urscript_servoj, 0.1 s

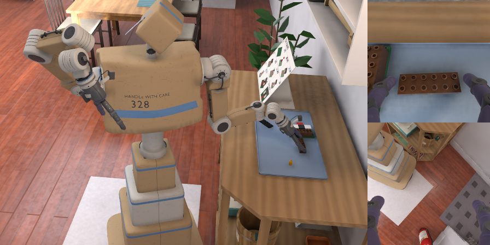R joints 150 28 -114 81 -84 63 122, 370 -194 1287, 2 40 -92, 91 36 18, 126, tips 0 -74 146, 0 74 147. L joints -3 1 96 103 -36 -57 107, 65 729 818, 20 66 -72, 96 -29 1, 100, tips 0 60 148, 0 -57 149. Torso joints 527. Base. Camera 1528 -253 2058, -80 21 -57, 24 97 2
servoj([2.6129, 0.4892, -1.9918, 1.4068, -1.4619, 1.0940, 2.1308]) # right
rq_move(0) # right
set_thumb([0.000, -0.074, 0.146]) # right
set_index([0.000, 0.074, 0.147]) # right
servoj([-0.0555, 0.0209, 1.6778, 1.7903, -0.6226, -0.9871, 1.8703]) # left
rq_move(53) # left
set_thumb([0.000, 0.060, 0.148]) # left
set_index([0.000, -0.057, 0.149]) # left
set_torso([0.527])
set_base([0.000, 0.000, 0.0000])

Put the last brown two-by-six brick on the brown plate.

servoj([-0.0635, 0.0069, 1.6504, 1.7630, -0.5585, -0.9495, 1.8314]) # left
rq_move(39) # left
set_thumb([0.000, 0.064, 0.147]) # left
set_index([0.000, -0.060, 0.147]) # left
